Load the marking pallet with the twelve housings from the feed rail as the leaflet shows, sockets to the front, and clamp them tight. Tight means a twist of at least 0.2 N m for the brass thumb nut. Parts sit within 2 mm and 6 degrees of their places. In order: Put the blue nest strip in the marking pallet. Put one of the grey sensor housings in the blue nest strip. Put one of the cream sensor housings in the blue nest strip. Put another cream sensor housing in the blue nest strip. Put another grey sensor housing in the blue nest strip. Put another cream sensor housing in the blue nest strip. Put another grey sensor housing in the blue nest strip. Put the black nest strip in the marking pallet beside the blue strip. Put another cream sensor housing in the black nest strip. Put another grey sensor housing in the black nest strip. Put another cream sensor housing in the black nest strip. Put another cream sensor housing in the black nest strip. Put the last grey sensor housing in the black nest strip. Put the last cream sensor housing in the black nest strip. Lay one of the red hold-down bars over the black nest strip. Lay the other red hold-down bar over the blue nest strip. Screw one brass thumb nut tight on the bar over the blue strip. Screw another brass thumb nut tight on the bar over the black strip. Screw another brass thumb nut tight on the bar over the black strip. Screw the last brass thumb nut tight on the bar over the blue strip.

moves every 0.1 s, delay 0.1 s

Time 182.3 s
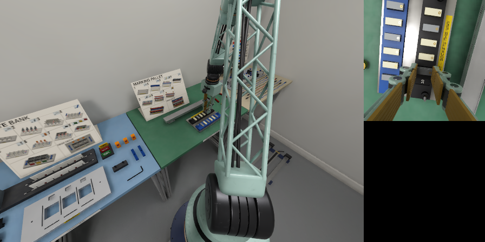C546 R549664444500600500437500578033e544480380

R500504500
R500502500
hold
hold
R500501500500500500512
hold
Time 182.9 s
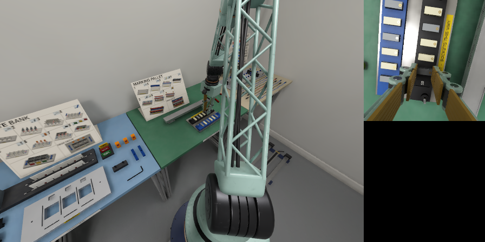C546 R549666444500600500437500578033e544481381

hold
hold
hold
hold
R500497500
R500493500
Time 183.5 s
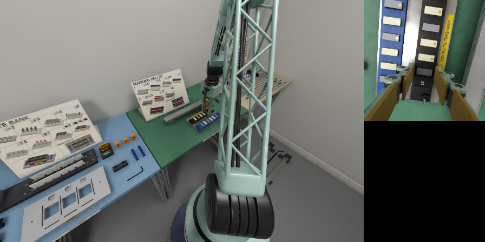C546 R549666444500600500437500578045e544481381

R500486501
R500477504
R501475516
R502482533500499500500
R504493550499498500500
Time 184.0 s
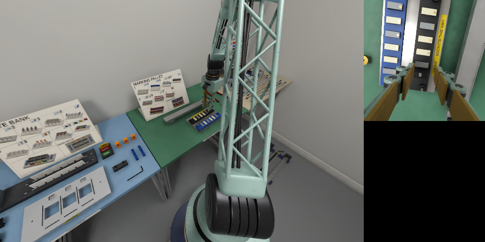C546 R550657448500600501437499578045e544477377

R504499561
R504500562500498500500
R504503557
R503505542502499500500
R502509524
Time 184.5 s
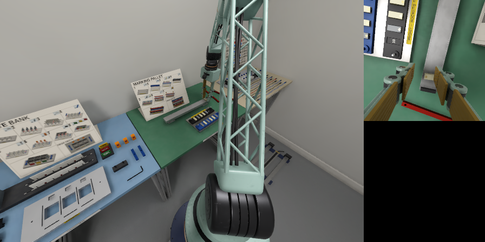C546 R552656476500600498435502576045e545490390

R501513510503499500500
R500514503
R500512500
R500507499
hold
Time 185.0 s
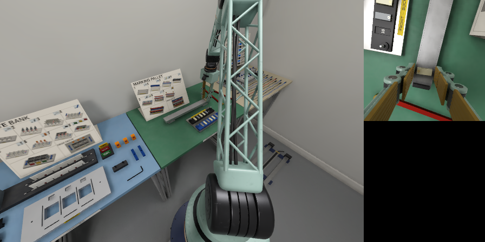C546 R552662480500600499434500575045e545496395

R500501500
hold
hold
hold
R500500500500500500481
hold
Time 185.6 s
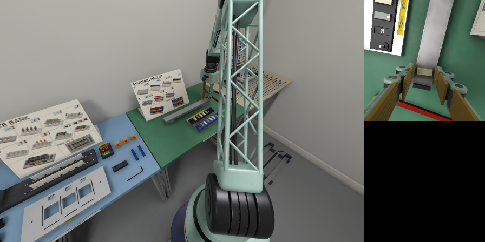C546 R552662481500600500434500575045e545496395

hold
hold
hold
hold
R500497500
R500493500500500500504
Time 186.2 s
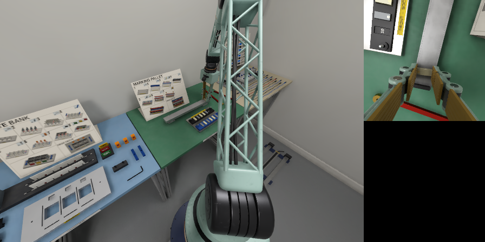C546 R552662481500600500434500575033e545496395

R500487500
R500483500500499500500
R500485497500492500500
R501492493500480500500
R501499489499470500500
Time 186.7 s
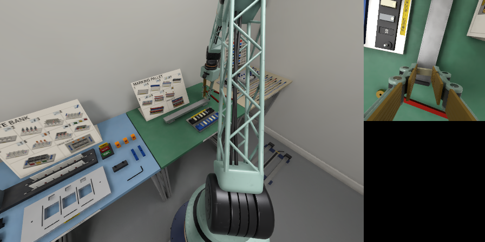C546 R552656480500600501431500572033e545492392

R501500486499464500500
R501500485499460500500
R502499485500459500500
R502500485499459500500
R502500485499459500500
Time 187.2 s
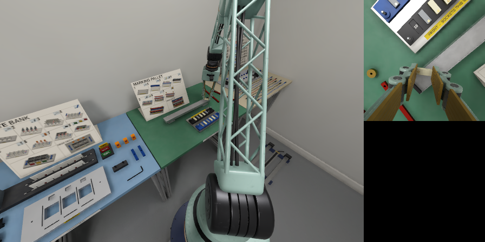C546 R553655473500600501401500515033e545488388

R501500485499458500500
R501500484499458500500
R501499484500458500500
R502500485500459500500
R502500485499459500500
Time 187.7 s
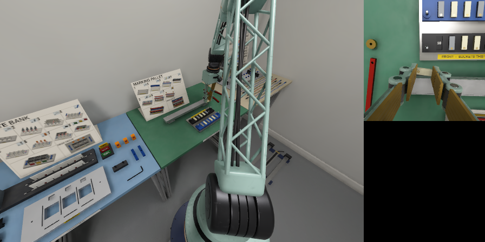C546 R553655465500600500418500443033e546485384

R501500485499458500500
R501500485499458500500
R502499484500459500500
R502500484500459500500
R502500485499459500500
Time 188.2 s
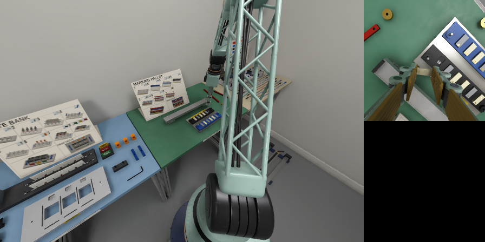C546 R554655457500600500479500402033e547481381

R502500485499459500500
R502500485499459500500
R501502486500463500500
R501508491500474500500
R501516494499485500500
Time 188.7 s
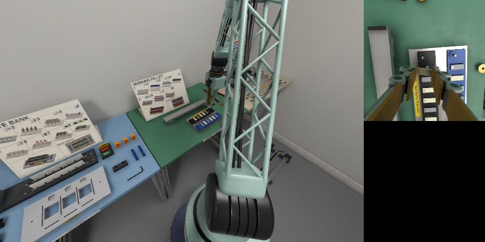C546 R555655450500600500550501413033e547478377

R500521498499493500500
R500521500
R500513500
R500506500
hold
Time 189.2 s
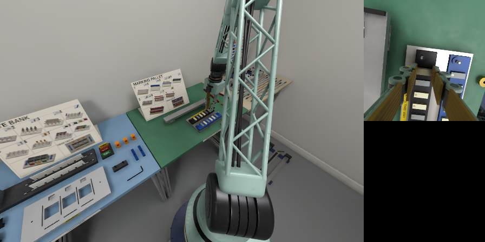C546 R555664448500600499562499422033e548483382

R500500500
hold
R500500500501499500500
R500500500
hold
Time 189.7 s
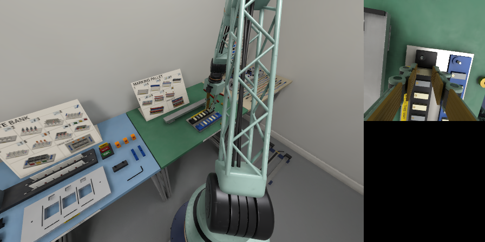C546 R555665448500600500562500422033e548482382

hold
R500501500
R501502500500501500500
R501504500
R500505500
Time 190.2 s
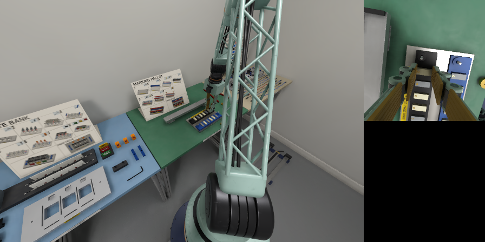C546 R555665448500600500562500422033e548483382

hold
R500502500
hold
hold
R500500500
hold
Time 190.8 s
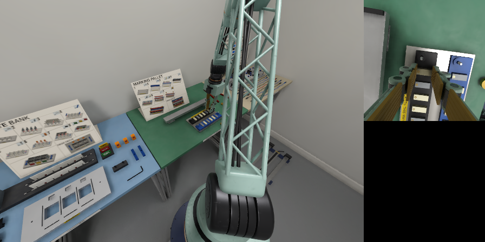C546 R555666448500600500562501421033e548483383

hold
hold
R500500500500500500512
hold
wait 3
R500497500
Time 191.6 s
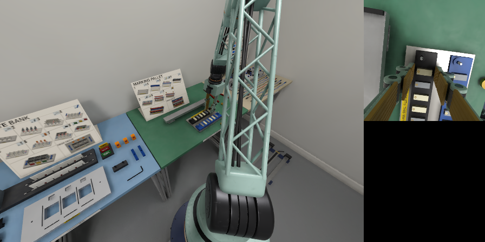C546 R555666448500600500562501421045e548483383

R500491500
R500478500
R500467503499499500500
R497462512498498499500
R494467525496497498500
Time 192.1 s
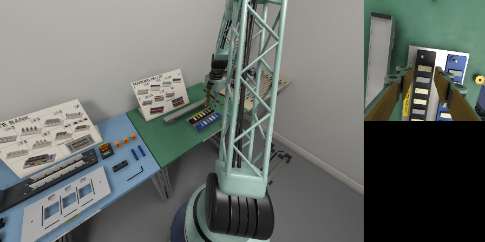C546 R555656449500600500563500422045e547479378

R490479542494494496500
R487490556492491495500
R485499565491490495500
R485501565491491495500
R486502562493491495500
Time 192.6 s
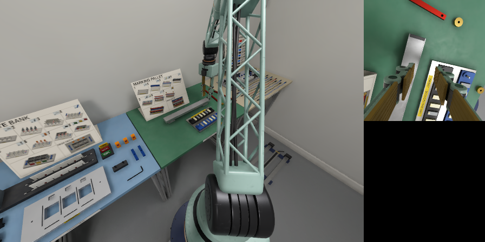C546 R550647474507599488572487432045e541488388

R485503559494491495500
R488502551495492496500
R490503543496494497500
R494503527498496498500
R497503513
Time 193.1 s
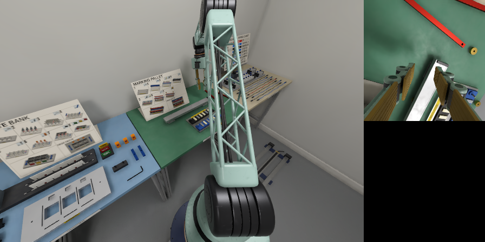C546 R543647500515596477579474444045e533516410

R499502503501499499500
hold
hold
hold
R502500500502503500487
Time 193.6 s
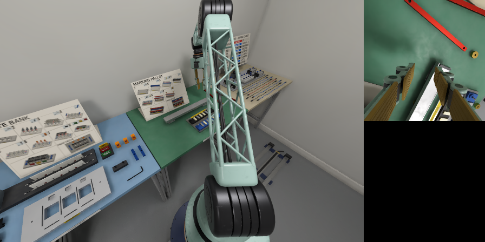C546 R543648502516596477579474445045e532520412

R506501500503509499500
R514502497506521497500
R521503496508532496500
R527503494510540496500
R529504494511545497500
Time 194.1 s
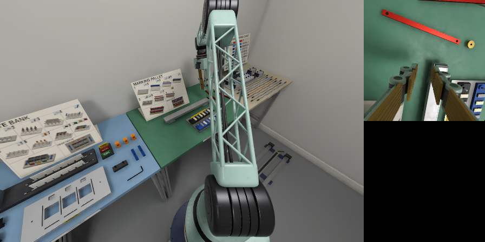C546 R549649500514597481554477419032e535516410

R530505494511547497500
R531503494511547497500
R530504494510547498500
R530503493509547499500
R530504494508548501500
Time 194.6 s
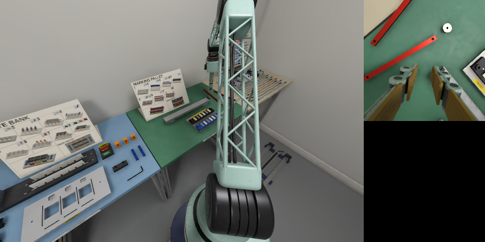C546 R565651497507599491472493404032e548508404

R530505494507547501500
R528504495506543502500
R523506495505536502500
R515513497503524501500
R507520498502512500500
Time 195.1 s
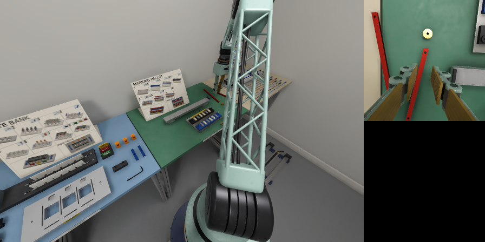C546 R579654494500600499414500449032e559503399

R502524500501504500500
R501522500
R500515500
R500507500
hold
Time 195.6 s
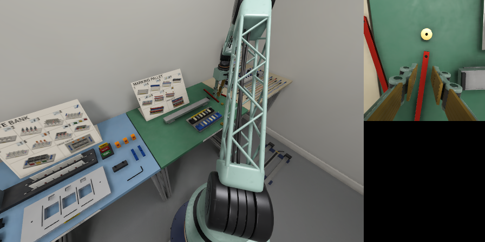C546 R580664494499600500411500455032e562508402

R500500500
hold
hold
R500504500
R500508500
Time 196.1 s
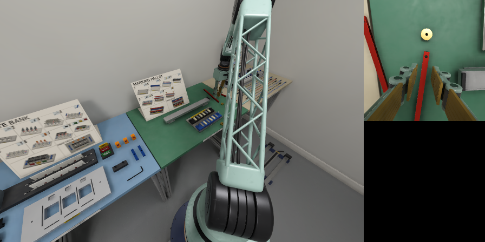C546 R580664494500600500411500455032e562508402

R500516500
R500520500
R500519500
R500511500
R500504500
